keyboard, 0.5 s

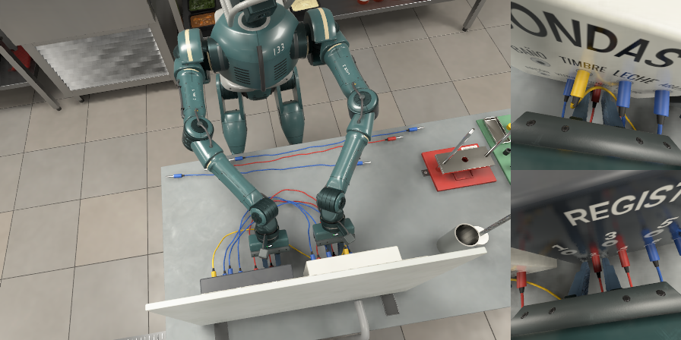R -25 1079 217, 7 83 -56, -99 -1 -15, 24. L 164 1079 247, 10 83 -55, -99 1 -17, 22. Base. Camera 1125, -6 89 45, 100 7 0

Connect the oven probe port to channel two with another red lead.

R> a4 r15 w13 e1 x1 L> a1 r13 w12 z2
